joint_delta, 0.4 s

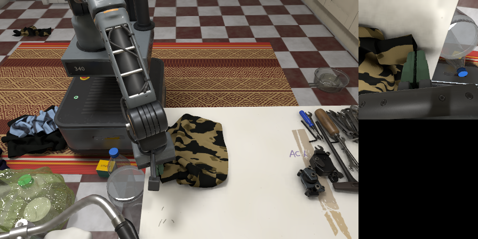R joints -26 59 75 3 46 8, 558 248 425, -1 3 -100, 27 -96 -3, 2. Torso joints 121. Camera 909 313 983, -69 -1 -73, 0 100 -1

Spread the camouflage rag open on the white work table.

R506466492475547192498
